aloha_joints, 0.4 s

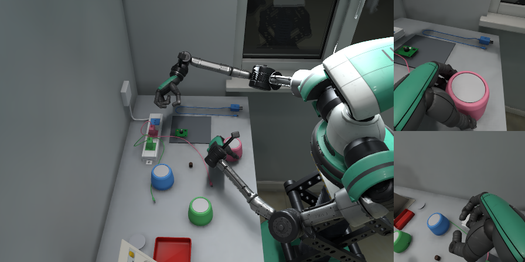R joints 55 49 -22 61 107 -78 6, 593 -328 1047, -15 83 -53, 99 14 -6, 10, tips 17 29 107, 18 65 107, 6 43 75, -10 40 66, -22 39 59. L joints 52 -1 -62 74 81 -63 0, 364 -232 887, -59 -27 -76, -42 91 0, 78, tips 16 1 125, 21 -92 125, 4 -92 125, -12 -86 121, -27 -88 109. Torso joints 271. Base. Camera 574 716 1962, -6 -70 -71, -100 9 -1
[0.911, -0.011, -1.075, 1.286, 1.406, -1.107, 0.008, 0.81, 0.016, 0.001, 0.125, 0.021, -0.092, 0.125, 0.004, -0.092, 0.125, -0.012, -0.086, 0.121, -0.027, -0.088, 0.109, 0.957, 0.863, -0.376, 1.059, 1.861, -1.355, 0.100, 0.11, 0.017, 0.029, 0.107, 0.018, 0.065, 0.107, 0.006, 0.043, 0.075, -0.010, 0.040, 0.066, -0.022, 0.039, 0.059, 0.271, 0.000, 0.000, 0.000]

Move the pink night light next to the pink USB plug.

[0.920, -0.006, -1.070, 1.307, 1.406, -1.118, 0.028, 0.65, 0.018, -0.050, 0.118, 0.020, -0.062, 0.122, 0.004, -0.076, 0.123, -0.013, -0.081, 0.122, -0.028, -0.088, 0.110, 0.956, 0.863, -0.376, 1.061, 1.861, -1.354, 0.101, 0.11, 0.018, 0.029, 0.107, 0.017, 0.065, 0.108, 0.006, 0.043, 0.074, -0.010, 0.040, 0.066, -0.021, 0.039, 0.059, 0.271, 0.000, 0.000, 0.000]
